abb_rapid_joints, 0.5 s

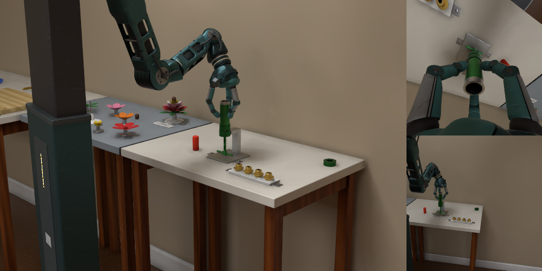R joints -15 14 100 -44 -111 -102, 452 22 158, 0 -1 -100, -16 99 -1, 30, tips 0 -24 152, 20 11 152, -20 12 153. Torso joints 801. Base. Camera -654 -1651 663, 50 82 -28, 85 -52 -1
MoveAbsJ [-14.5,14.2,99.9,-43.8,-111.3,-102.3], vmax, fine, tool0;
g_MoveTo 29.9;
Set_thumb [0.0,-24.0,152.3];
Set_index [19.7,11.4,152.4];
Set_middle [-19.9,11.5,152.9];
Set_torso [801.1];
Set_base [0.0,0.0,0.0];

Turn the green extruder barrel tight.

MoveAbsJ [-10.1,5.1,112.4,-23.6,-84.7,-146.3], vmax, fine, tool0;
g_MoveTo 27.1;
Set_thumb [0.0,-22.4,152.4];
Set_index [18.2,10.8,152.4];
Set_middle [-17.2,10.0,152.4];
